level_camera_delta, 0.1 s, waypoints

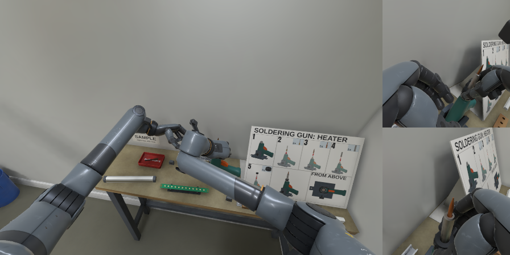R 108 541 499, -2 88 47, 100 0 4, 25, tips 16 25 123, 25 67 125, 6 67 124, -13 42 58. L -27 504 504, 63 57 -52, -64 1 -77, 28, tips 17 -25 124, 25 -69 125, 6 -69 125, -13 -40 66. Base. Camera 708, 0 63 78, 100 0 0

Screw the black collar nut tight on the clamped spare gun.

R500500500499448500507t500496500i500504500m500504500r500500500 L500499499500500500499t500500500i500500500m500500500r500500500 B500500500
